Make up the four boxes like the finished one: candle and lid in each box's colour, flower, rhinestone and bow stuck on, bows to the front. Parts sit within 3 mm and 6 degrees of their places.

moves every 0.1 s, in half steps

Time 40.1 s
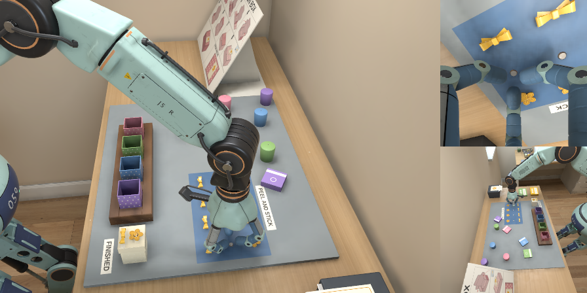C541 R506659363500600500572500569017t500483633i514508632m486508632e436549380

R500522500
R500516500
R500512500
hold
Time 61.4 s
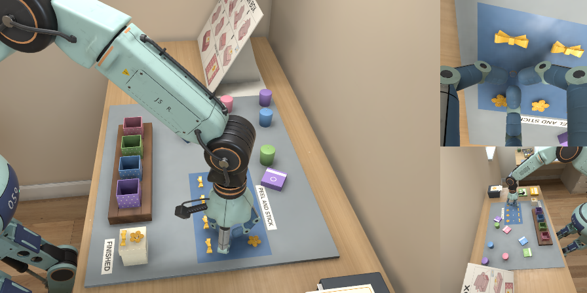C541 R505659365500600500521500598016t500483633i514508632m486508632e435547381

hold
hold
R500502500500488500500
R500504500500476500500
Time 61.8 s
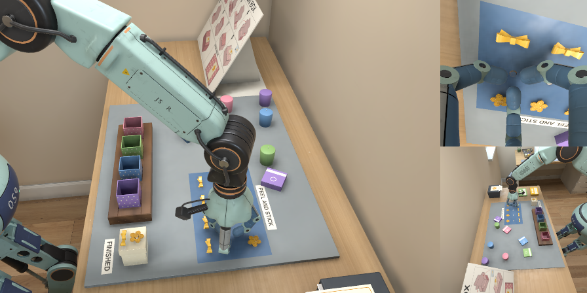C541 R505659365500600500515500599018t500483632i515508632m485508633e435547381

R503510499500472500500
R503512499500474500500
R500514500500484500500
R500514500
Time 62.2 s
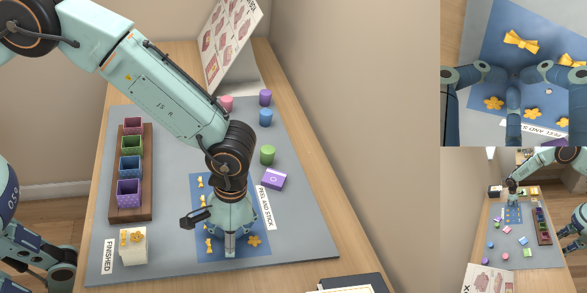C541 R505661365500600500500500600018t500483632i515508632m485508633e436549381

R500512500
R500508500
hold
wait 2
Rt500505501i496498501m504498501
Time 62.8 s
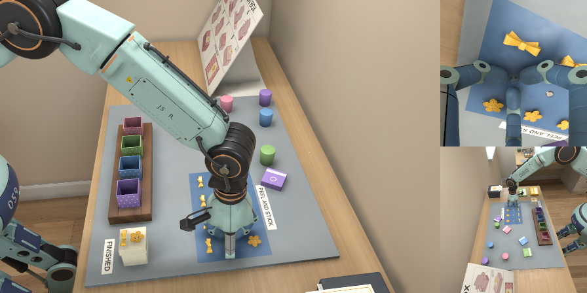C541 R505662365500600500500500600017t500484632i514508632m486508632e436550381

hold
hold
Rt500504500i496498500m504498500
Rt500504500i496498500m504497500
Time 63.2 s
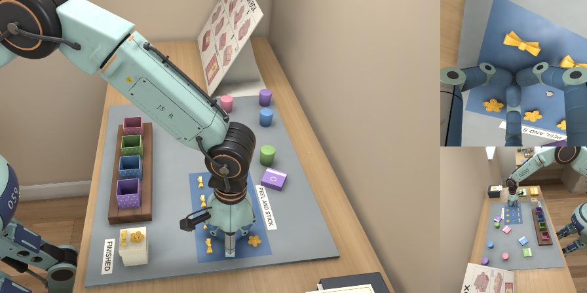C541 R505662365500600500500500600006t500490632i510506632m490506632e436549381

Rt500504500m504497500
Rt500502500i496498500m499500500
Rt500502498i497498497m504498497
R498506499499500502500t500507495i490494492m510494492
R500506500t500511491i485491486m516490486
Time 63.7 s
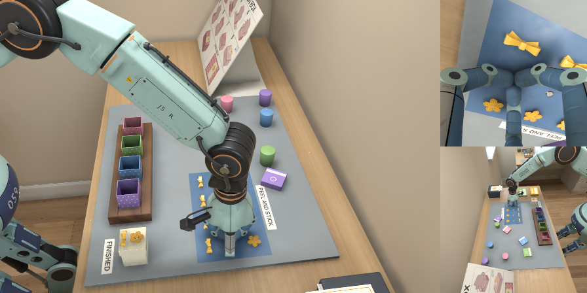C541 R505662365500600500500500600004t500491632i508505632m490506632e436550381

Rt500512491i484490486m517490485
hold
Rt500512490
Ri484491486
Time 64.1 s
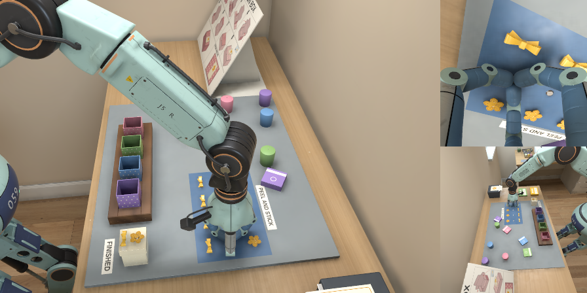C541 R505662365500600500500500600000t500492631i506503630m493504631e436550381

hold
Rt500509495i488493491m512493491
R497504501t500506497i491495494m509495494
Rt500497503i499499503m502499503
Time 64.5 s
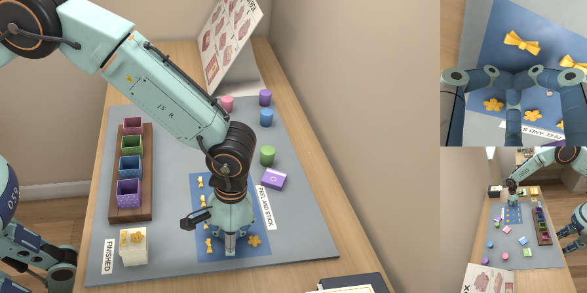C541 R505662365500600500500500600000t500493630i506503630m494503630e436549381

hold
R500504500i498499502
R500506500t500505497i496499497m504498497
Rt500510493i490495491m510495491
